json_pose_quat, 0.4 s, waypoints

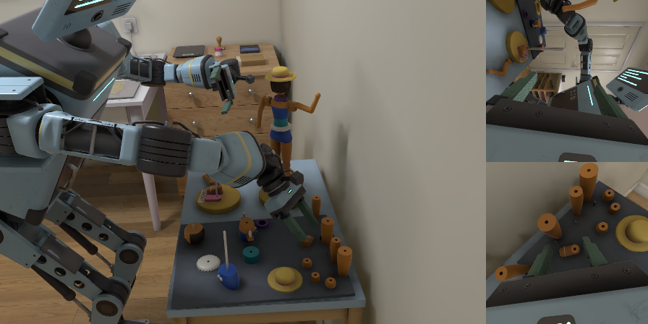R 690 -190 53, 56 -31 -77, -49 -87 0, 58. L 442 271 243, -12 -99 -6, -22 -4 97, 110. Base. Camera 595 -1066 741, -6 87 -49, 100 4 -5
{"right": {"position": [0.690, -0.190, 0.053], "rotation": [0.084, 0.910, -0.238, 0.328], "gripper": 0.058}, "left": {"position": [0.442, 0.271, 0.243], "rotation": [0.683, 0.719, -0.122, 0.035], "gripper": 0.110}, "base": [0.000, 0.000, 0.000]}

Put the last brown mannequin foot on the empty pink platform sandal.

{"right": {"position": [0.689, -0.189, 0.027], "rotation": [0.083, 0.911, -0.234, 0.329]}}
